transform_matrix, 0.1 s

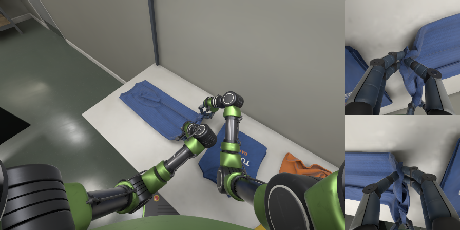R 570 -199 895, 9 11 -99, -57 -81 -14, 2, tips 0 -14 146, 12 5 147, -12 5 147. L 418 -75 895, 10 9 -99, 86 49 14, 0, tips 0 11 144, 12 -2 146, -12 -1 146. Base. Head 0 57. Camera 103 -2 1622, 54 0 -84, 0 -100 0
right matrix: 0.819 -0.568 0.085 0.570 -0.574 -0.812 0.108 -0.199 0.008 -0.137 -0.991 0.895; gripper: 0.002; thumb: 0.000 -0.014 0.146; index: 0.012 0.005 0.147; middle: -0.012 0.005 0.147
left matrix: -0.495 0.863 0.104 0.418 0.869 0.487 0.091 -0.075 0.028 0.136 -0.990 0.895; gripper: 0.000; thumb: 0.000 0.011 0.144; index: 0.012 -0.002 0.146; middle: -0.012 -0.001 0.146
base: 0.000 0.000 0.000
head: 0.001 1.000

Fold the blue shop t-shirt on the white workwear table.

right matrix: 0.818 -0.568 0.092 0.587 -0.575 -0.810 0.115 -0.179 0.009 -0.148 -0.989 0.922; gripper: 0.000; thumb: 0.000 0.017 0.128; index: 0.012 -0.018 0.134; middle: -0.012 -0.019 0.134
left matrix: -0.487 0.866 0.113 0.435 0.872 0.477 0.109 -0.054 0.040 0.151 -0.988 0.922; thumb: 0.000 -0.015 0.129; index: 0.012 0.018 0.134; middle: -0.012 0.019 0.134
